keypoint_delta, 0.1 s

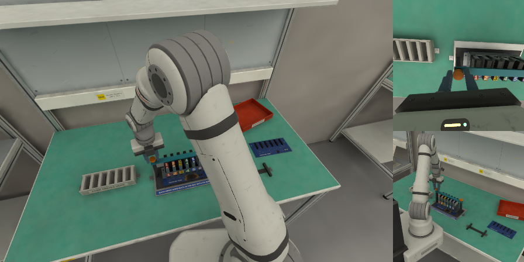R -181 626 431, 1 100 0, 93 -1 37, 29. Base. Camera 775, 0 73 68, 100 0 0

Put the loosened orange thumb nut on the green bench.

R500500500500500500500500500
